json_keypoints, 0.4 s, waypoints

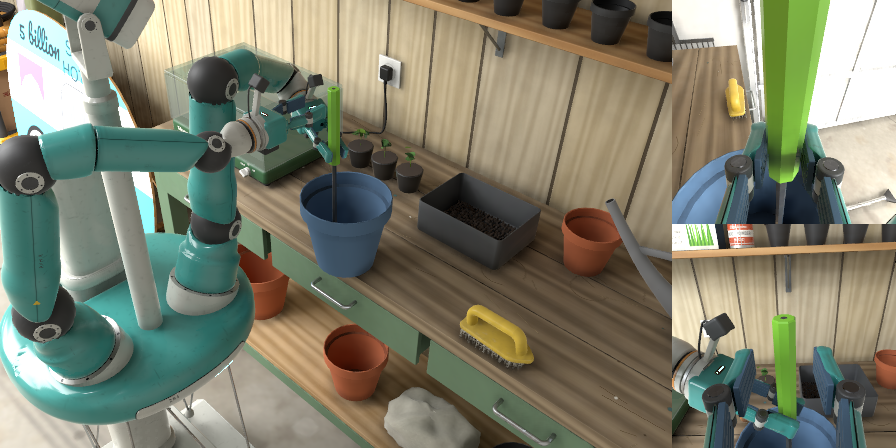R 218 333 1338, -1 100 0, 100 1 0, 46. L 220 401 1213, 92 -26 -31, -27 -96 -1, 24. Camera 1077 -462 1938, -56 57 -60, 71 70 0
{"right": {"points": [218.4, 212.8, 1338.4, 184.7, 332.6, 1338.1, 250.8, 332.9, 1338.2]}, "left": {"points": [110.2, 431.8, 1249.9, 214.2, 380.0, 1212.7, 226.0, 422.2, 1213.0]}}

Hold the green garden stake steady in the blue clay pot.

{"right": {"points": [218.9, 264.0, 1336.9, 185.3, 383.9, 1336.6, 251.4, 384.2, 1336.8]}, "left": {"points": [110.2, 432.4, 1249.8, 215.6, 385.8, 1212.6, 224.5, 417.3, 1212.7]}}
